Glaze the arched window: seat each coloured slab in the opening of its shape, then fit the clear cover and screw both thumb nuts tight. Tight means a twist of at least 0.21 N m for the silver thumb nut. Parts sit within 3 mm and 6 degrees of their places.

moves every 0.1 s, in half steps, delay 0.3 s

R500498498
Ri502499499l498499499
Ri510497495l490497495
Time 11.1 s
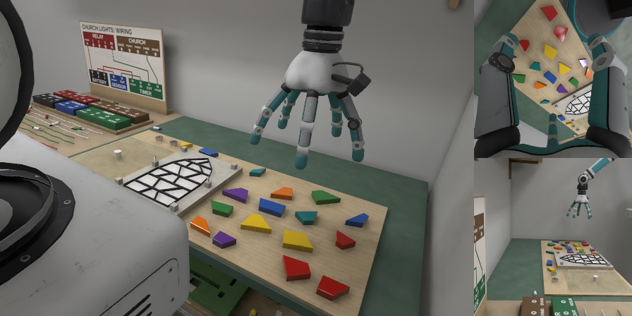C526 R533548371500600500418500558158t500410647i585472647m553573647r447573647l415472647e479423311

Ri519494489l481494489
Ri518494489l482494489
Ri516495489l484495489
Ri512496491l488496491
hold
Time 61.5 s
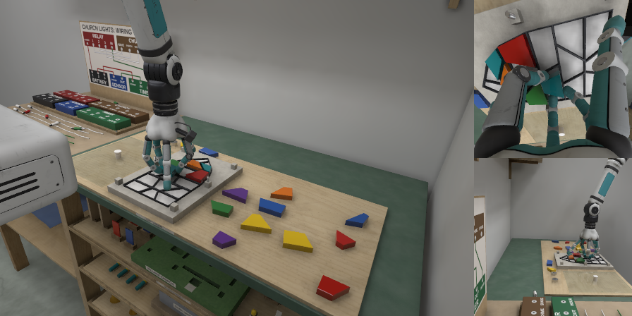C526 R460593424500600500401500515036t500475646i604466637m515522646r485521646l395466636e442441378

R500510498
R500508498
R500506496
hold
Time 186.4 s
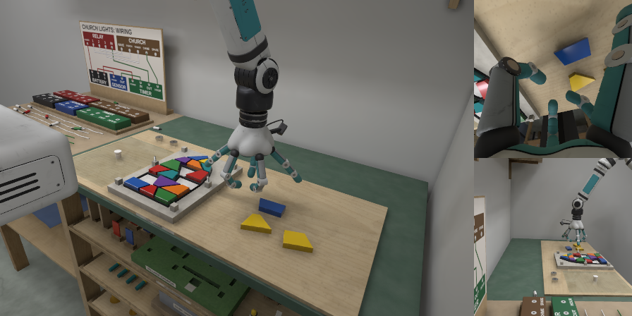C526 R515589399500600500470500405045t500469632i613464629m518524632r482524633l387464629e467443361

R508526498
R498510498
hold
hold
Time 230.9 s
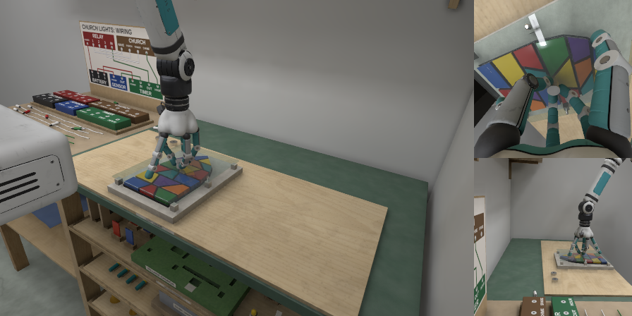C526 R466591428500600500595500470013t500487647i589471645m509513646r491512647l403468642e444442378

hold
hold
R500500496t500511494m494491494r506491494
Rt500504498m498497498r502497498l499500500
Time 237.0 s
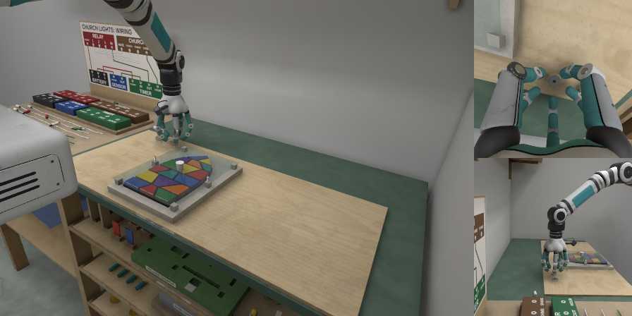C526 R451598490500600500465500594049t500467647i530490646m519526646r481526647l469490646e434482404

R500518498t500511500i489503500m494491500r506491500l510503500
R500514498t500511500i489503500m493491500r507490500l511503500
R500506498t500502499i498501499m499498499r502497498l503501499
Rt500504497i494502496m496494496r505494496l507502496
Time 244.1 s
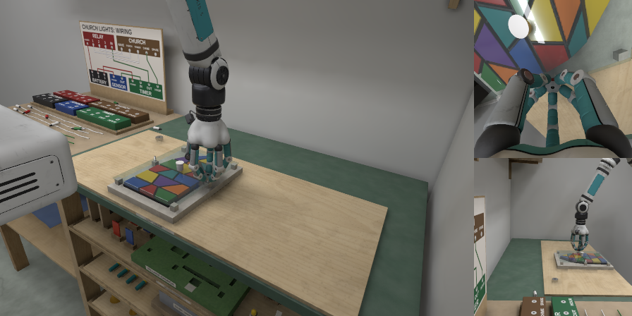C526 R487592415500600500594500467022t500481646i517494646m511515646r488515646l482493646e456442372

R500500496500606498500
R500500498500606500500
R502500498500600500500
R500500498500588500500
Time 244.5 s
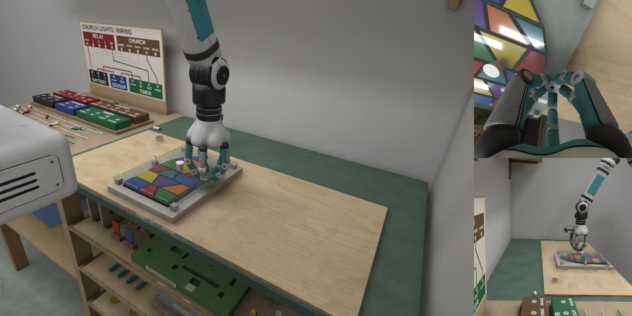C526 R487592415500600499533499406022t500481646i517494645m511516646r488515646l482494646e456443372

R500500498500558500500t501508496m493490494r506491495
R500500498500526500500
hold
hold
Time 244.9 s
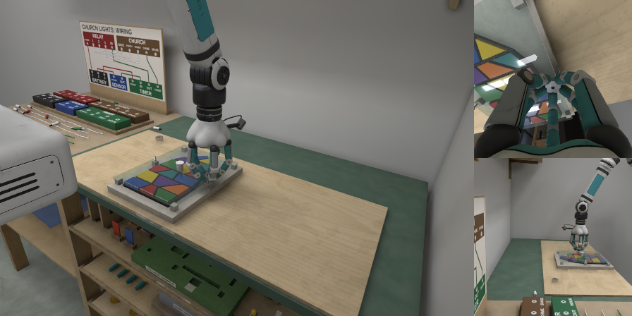C526 R487592415499600499466499406023t500481646i517494645m511516646r488515646l482494646e456443372

R500500498500492500500t500506497i494501498m495493496r504494496l507504496
R500500498500486500500t500502499i498500499m498498499r501498499l502501499
R500500498502478500500t500499500i501500500m500501500r500501500l499500500
R500500496502466500500
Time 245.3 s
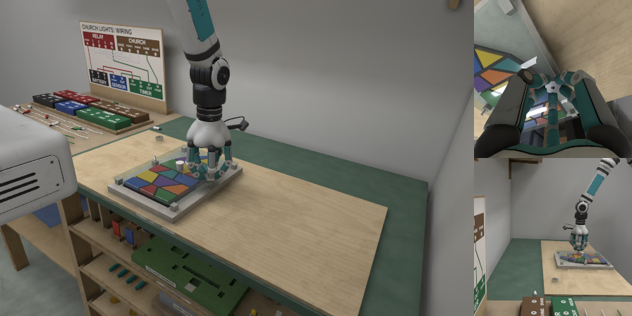C526 R487592415499600499460499408023t500481646i517494645m512516646r488516646l482494646e456443372

R500500496500442500500t500499500i501499500m501500500r500501500l499500500
R500500498500418500500t500499500m501500500r500501500l499500500
R500498498500402500500t500497500i502498500m502502500r498502500l498500500
R500498498500394500500
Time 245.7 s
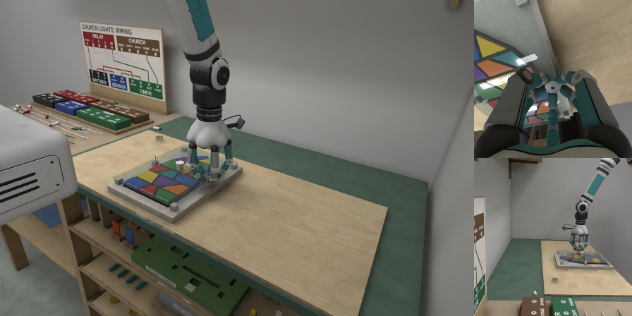C526 R487592415500600500480500402025t500480646i519494646m512517646r488517647l480493646e456443372

R500498498500392500500
R500498498500392500500t500499500i502500500r499502500l499500500
R500498496502392500500t500499500i502500500m501501500l499500500
R500498496502392500500
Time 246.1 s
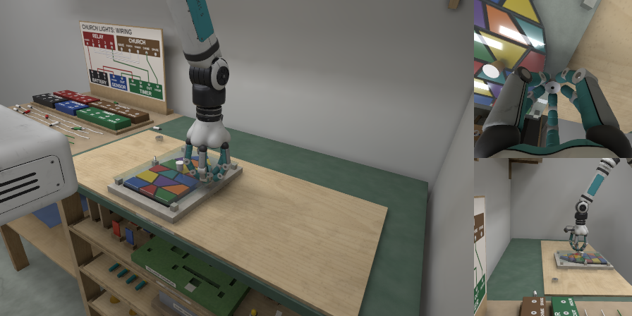C526 R487592415500600499542499409030t500477646i520493646m514518646r486518647l478493646e456443372

R502498498500394500500t500499501i502500501
R502498498500396500500l499500500
R500500498500398500500
R500498498500398500500
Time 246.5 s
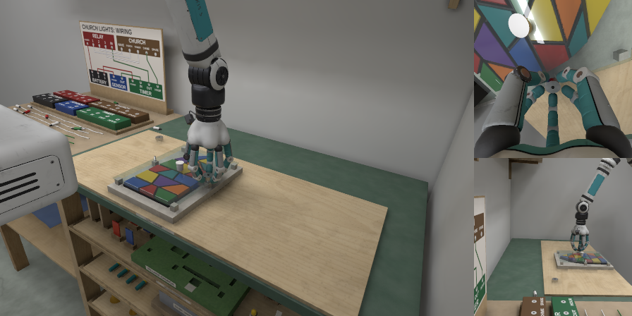C526 R487592415501600500597499477033t500476646i523493646m515519646r485520647l477493646e455442372

R500498498500398500500m500501500
R500498498500398500500
R500498496500398500500
R500498496500398500500
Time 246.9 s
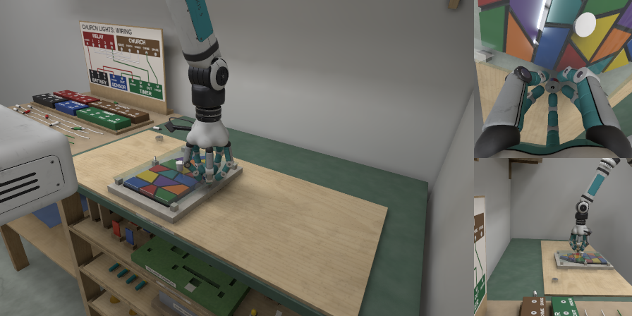C526 R487592415500600500591499542034t500475647i524493647m515519646r485520647l477493646e456442372

R502498498500398500500
R500500498500396500500
R500500498500396500500
R500498498500398500500
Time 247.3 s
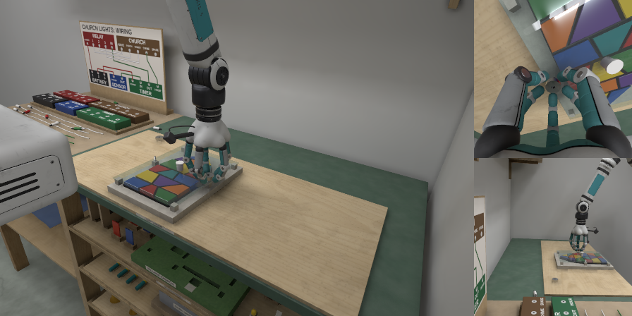C526 R487592415500600501527499596034t500475647i524493647m515520646r485520647l476493646e456442371

R500498498500398500500
R500498498500396500500
R502498498500394500500
R502498498500394500500
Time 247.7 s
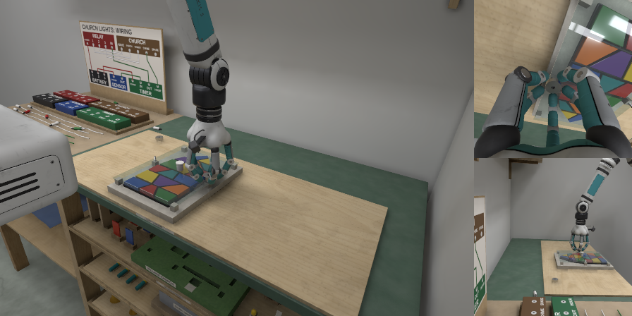C526 R487592415500600500453500588034t500475647i524493647m515520646r485520647l476493646e456443371

R500498496500394500500
R500498496500392500500
R500498498500392500500
R500498498502396500500
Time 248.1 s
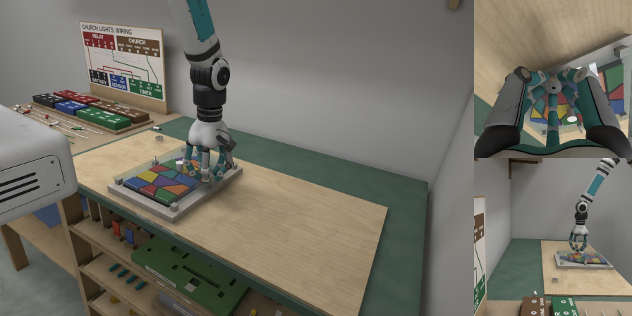C526 R487592415499600500404500529034t500475647i524493647m515520646r485520647l476493646e456443372

R500498498502410500500
R500498498500430500500
R500498498500462500500
hold
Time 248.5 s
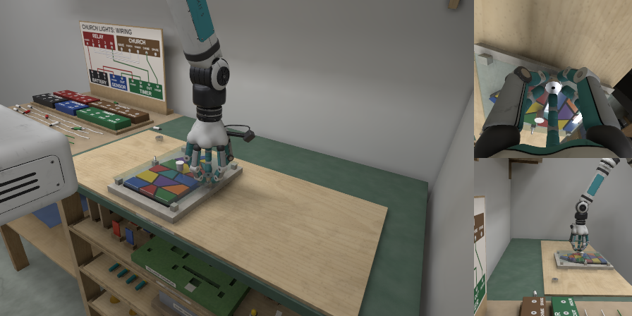C526 R487592415500600500408500461034t500475647i524493647m515520646r485520647l476493646e456443372

hold
R500498498500506500500t500502500i499500500r501499500
R500498498500512500500t500505500i495501500m498497500r503496500l504501500
R500498498500514500500t500506500m496495500l507502500
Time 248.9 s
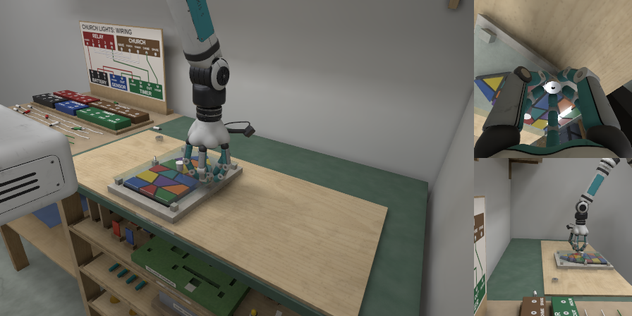C526 R487592415500600500425500433034t500475647i524493647m515520646r485520647l476493646e456443372

R500500496500518500500t500506500i495502500m494492501r503496500l505501501
R500500496500532500500t500505500i494502500m497496500r503495500l505501500
R500498496500550500500t500502499i498501499m499499499r501499499l502500499
R500500498500574500500t500505497i494502497m496496496r503495497l507502496
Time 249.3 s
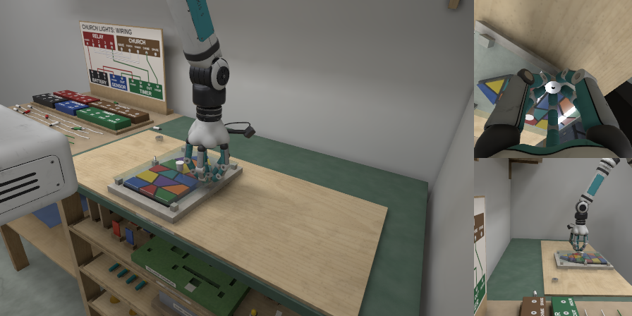C526 R487592415500600500420500440026t500480647i520493647m513517647r487517647l480494647e456443372

R500500498500596500500t500508495i490503494m493491494r506491494l512504494
R500498498500606500500t500510495i487504493m491489493r507489493l514504493
R500498498500606500500
R500498498500606500500
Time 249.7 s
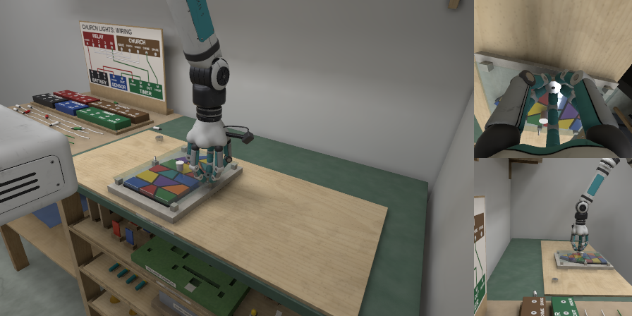C526 R487592415500600500402500480023t500482647i519494647m512516647r489516647l481494647e456443372

R500498498500608500500
R500498498500608500500
R500498498500606500500
R500498498500606500500
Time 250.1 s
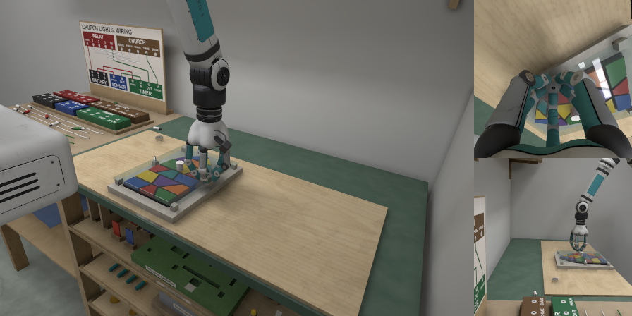C526 R487592415500600500417500556022t500482647i518494647m512515647r489515646l482494647e456443372

R500498498500608498500
R500498498500608498500
R500498498502606500500
R502498498502606500500
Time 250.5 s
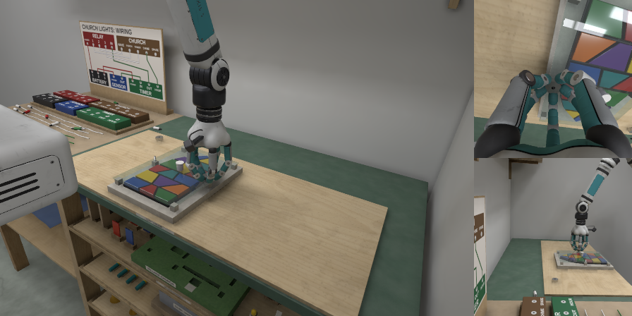C526 R487592415500600500482500598022t500482647i518494647m512515647r489515646l482494647e456443372

R502498498500608500500m490491493r506491494
R500498498500608500500
R502498498502606500500
R502498498502606500500
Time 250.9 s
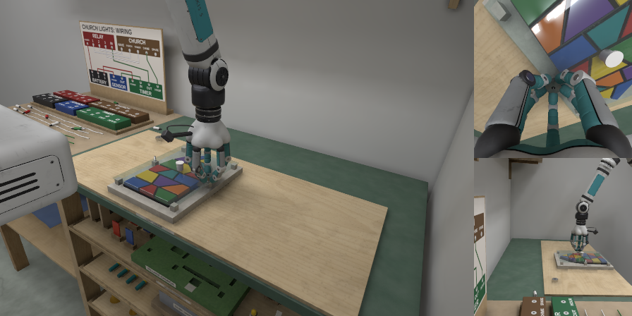C526 R487592415500600500550500587022t500482647i518494647m512515647r489515646l482494647e456443372

R502498498500606500500
R502498498500608500500
R502498496500608500500
R502498496500606500500
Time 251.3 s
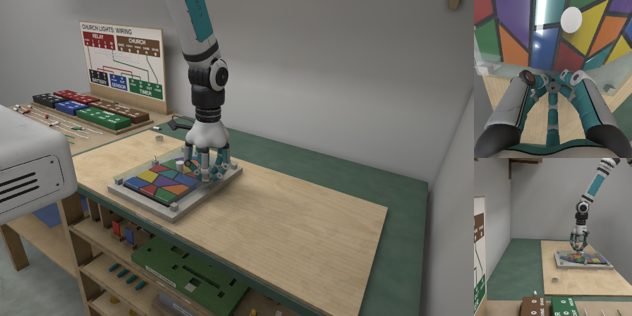C526 R487592415500600500599500515022t500482647i518494647m512515646r489515646l482494647e456443372

R502498496500606500500
R502498496500608498500
R502498496500608498500
R500498496500606500500
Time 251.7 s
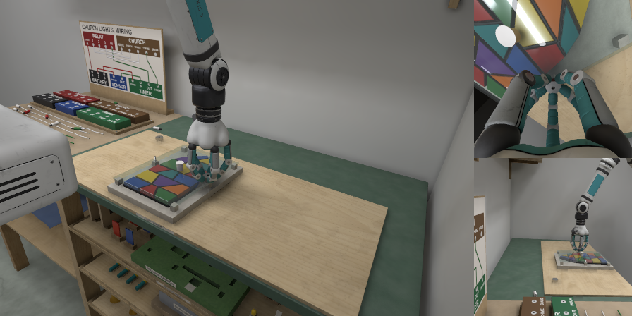C526 R487592415500600500580500440022t500482647i518494647m512515646r489515646l482494647e456443372

R502498496500606500500i488502493r506491495l513504493
R502498496500600500500
R500498494500588500500
R500498494500560500500
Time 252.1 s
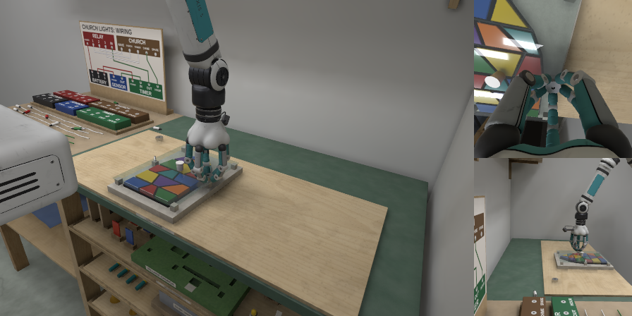C526 R487592415500600500523500403022t500482647i518494647m512515646r489515646l482494647e456443372

hold
hold
Ri489502494m491492494r506492495
R500498496500494500500t500504498i494501498m496496498r503496498l506502497
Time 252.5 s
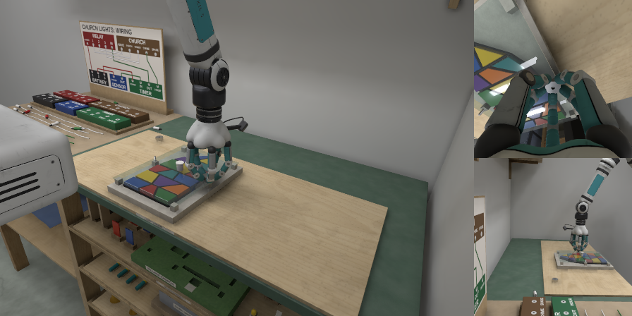C526 R487593415500600500460500408022t500482647i518494646m511515646r488515646l481494647e456443372

R500498496500488500500t500499500i499500500m500499500r500500501l500500501
R500498496500478500500i501500500m500501500r500501500l499500500
R500498496500466500500m501501500r500501500
R500500496500442500500t500500499i500500499r500501499l500500499
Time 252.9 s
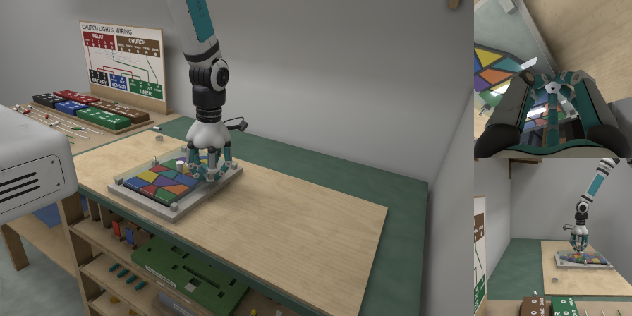C526 R487592415500600500462500407022t500482647i518494647m511516647r488515646l481494647e456443372

R500498496500418500500t500499499i501499499m501501499r499501499l499500499
R500498498500402500500t500495499i505498499m503504499r497504499l495499499
R500498498500396500500t500495499i505498500m502503500l496499500
R500498498500394500500i503499501r499503501
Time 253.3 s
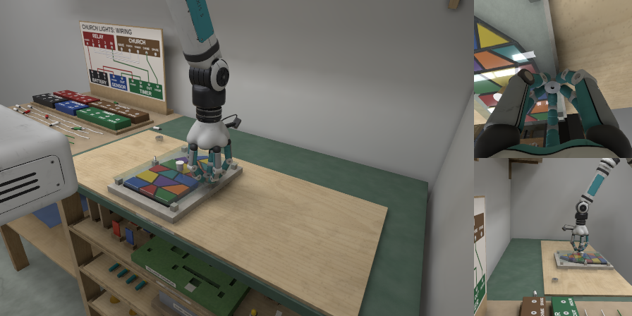C526 R487593415500600500495500400026t500479647i520494647m512517647r487517647l480493647e456443372

R500498498500394500500t500499500r500501501
R500498498500392500500
R500498498500392500500t500501500
R500498498500392500500
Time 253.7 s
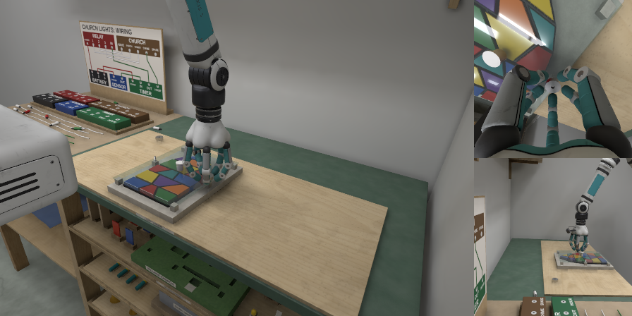C526 R487592415500600500559500419034t500474646i524492646m514519646r485520646l476492647e456443372

R500498498500392500500
R502498496500394500500
R502498496500396500500
R500500498500398500500
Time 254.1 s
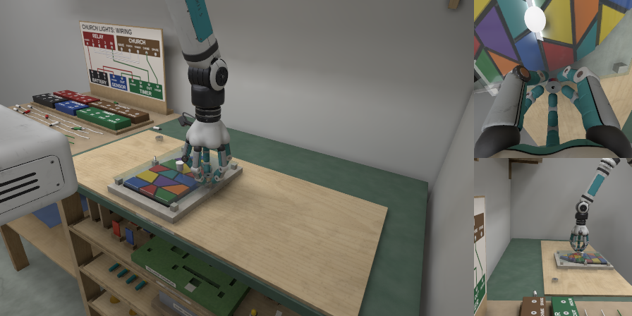C526 R487592415501600500599499486034t500475646i524492647m514520646r485520647l476492647e455443372

R500500498500398500500
R500498498500398500500
R500498498500398500500
R500498496500398500500
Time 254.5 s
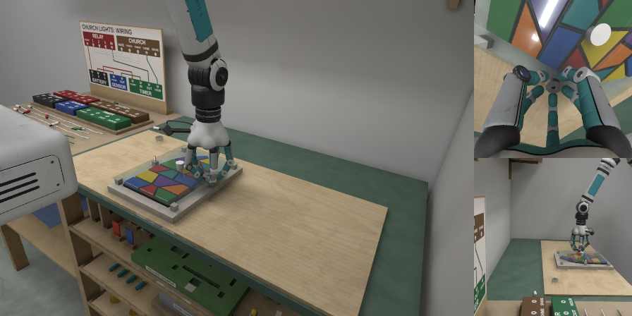C526 R487593415501600500574499567034t500475646i524492647m514520646r485520647l476492647e456442372

R500498496500398500500
R500498498500398500500
R500498498500396500500
R500498498500396500500
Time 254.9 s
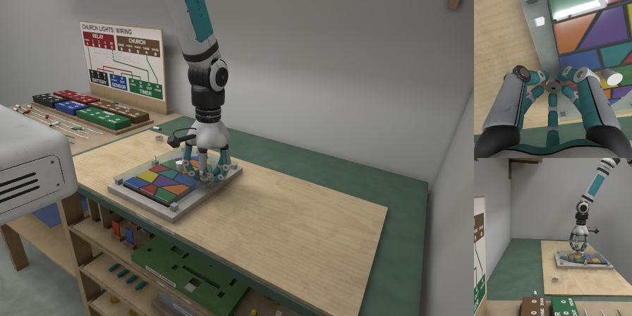C526 R487593415500600500517499599034t500475646i524492647m514520646r485520647l476492647e456442372

R500498498500396500500
R500498498500396500500
R502498498500394500500
R502498498500392500500
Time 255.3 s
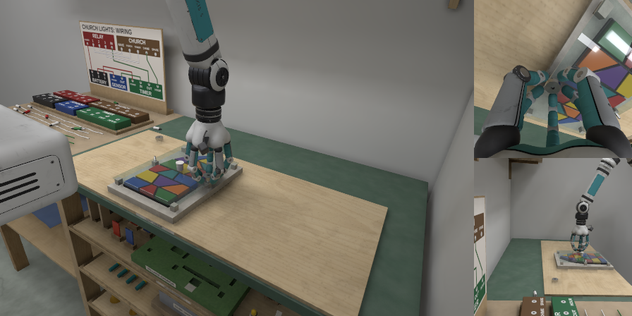C526 R487592415500600501436499577034t500475646i524492647m514520646r485520647l476492647e456442371

R500500498500392500500
R500500498500392500500
R500498496500398500500
R500498496500412500500
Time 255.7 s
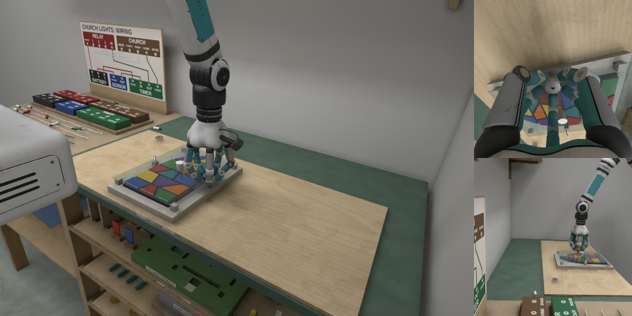C526 R487592415499600500402499518034t500475646i524492647m514520646r485520647l476492647e456443372

R500498498502434500500
R500498498502466500500
R500498498500490500500
hold
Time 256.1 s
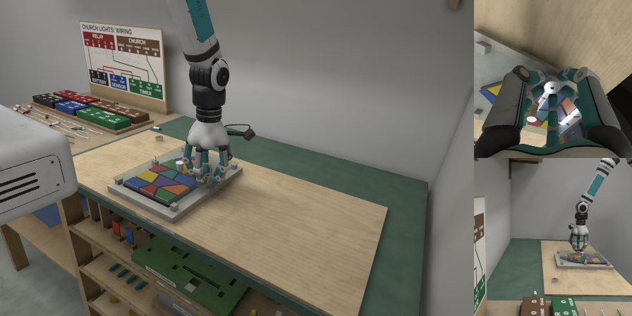C526 R487593415500600499419499442034t500475646i524492647m514520646r485520647l476492647e456443372

hold
R500498498500506500500t500502500i497501500m499498500r502498500l503501500
R500498496500512500500t500506500i495502500m497496500r504495500l506502500
R502498496500514500500t500509500i495502500r503496500
